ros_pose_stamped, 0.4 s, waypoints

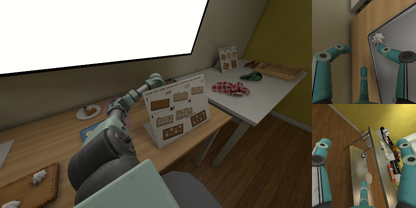R 259 -469 472, 84 -45 -29, -32 -86 40, 142, tips 0 -82 147, 71 41 147, -71 41 147. L 562 715 91, 63 54 -56, 35 -84 -42, 64, tips 0 40 147, 35 -20 146, -34 -20 147. Base. Head 56 37. Camera 72 74 512, 44 66 -61, 83 -56 0
right_pose: {position: {x: 0.2590, y: -0.4686, z: 0.4719}, orientation: {x: 0.803, y: -0.026, z: 0.533, w: 0.264}}
right_gripper: {position: 0.1421}
right_thumb: {thumb_x: 0.0000, thumb_y: -0.0818, thumb_z: 0.1467}
right_index: {index_x: 0.0707, index_y: 0.0408, index_z: 0.1467}
right_middle: {middle_x: -0.0707, middle_y: 0.0408, middle_z: 0.1467}
left_pose: {position: {x: 0.5616, y: 0.7145, z: 0.0913}, orientation: {x: -0.880, y: -0.079, z: -0.382, w: 0.271}}
left_gripper: {position: 0.0642}
left_thumb: {thumb_x: 0.0000, thumb_y: 0.0404, thumb_z: 0.1466}
left_index: {index_x: 0.0347, index_y: -0.0199, index_z: 0.1463}
left_middle: {middle_x: -0.0344, middle_y: -0.0202, middle_z: 0.1466}
base: {forward: 0.0000, left: 0.0000, turn_left: 0.000}
head: {pan: 0.981, tilt: 0.653}

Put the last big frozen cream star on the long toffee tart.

right_pose: {position: {x: 0.2587, y: -0.4685, z: 0.4719}, orientation: {x: 0.803, y: -0.027, z: 0.533, w: 0.264}}
left_pose: {position: {x: 0.6188, y: 0.7277, z: 0.0660}, orientation: {x: -0.883, y: -0.077, z: -0.380, w: 0.265}}
left_gripper: {position: 0.0644}
left_thumb: {thumb_x: 0.0000, thumb_y: 0.0406, thumb_z: 0.1466}
left_index: {index_x: 0.0350, index_y: -0.0200, index_z: 0.1464}
left_middle: {middle_x: -0.0347, middle_y: -0.0203, middle_z: 0.1467}
base: {forward: 0.0001, left: 0.0001, turn_left: -0.001}
